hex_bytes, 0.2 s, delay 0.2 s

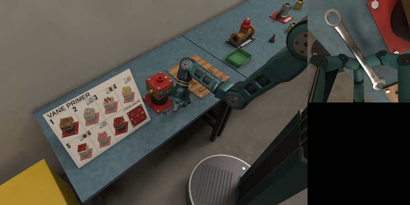R 107 889 668, -4 100 0, 38 1 92, 8, tips 0 -8 136, 18 10 138, -7 4 137. Base. Camera 950, -2 78 62, 100 2 0

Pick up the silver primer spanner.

91079361F814884923FF3800800800800800800800800800800800800
